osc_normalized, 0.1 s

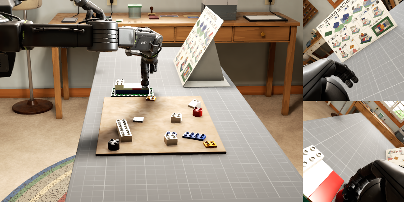R 599 19 52, 0 1 -100, 26 96 1, 24, tips 13 16 104, 20 54 105, 5 52 105, -9 36 47, -18 35 43. L 482 340 203, 0 0 -100, -100 1 0, 44, tips 13 -11 104, 20 -67 105, 5 -67 105, -9 -34 55, -18 -32 50. Base. Camera 75 -1644 565, 30 90 -32, 95 -31 0

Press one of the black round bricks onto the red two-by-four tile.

[0.000, 0.000, -0.013, 0.000, 0.000, 0.000, 0.76, 0.000, 0.000, 0.000, 0.000, 0.000, 0.000, 0.003, 0.007, 0.010, 0.000, 0.000, 0.000, 0.000, 0.000, 0.000, 0.000, 0.000, 0.000, 0.000, 0.000, 0.000, -0.09, 0.000, 0.000, 0.000, 0.000, 0.000, 0.000, 0.000, 0.000, 0.000, 0.000, 0.000, 0.000, 0.000, 0.000, 0.000, 0.000, 0.000, 0.000]
